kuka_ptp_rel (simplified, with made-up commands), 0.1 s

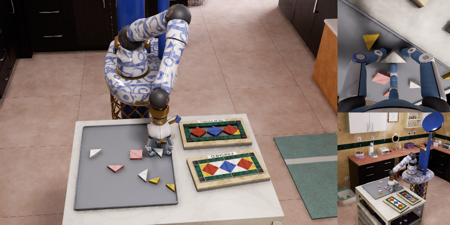R joints -47 51 -46 106 51 46 -29, 504 101 841, 0 0 -100, 100 4 0, 38, tips 0 -27 147, 23 14 147, -23 13 147. Torso joints 548. Base. Camera 1767 33 2001, -79 6 -61, 7 100 1

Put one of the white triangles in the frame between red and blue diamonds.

GRIP(26.8)
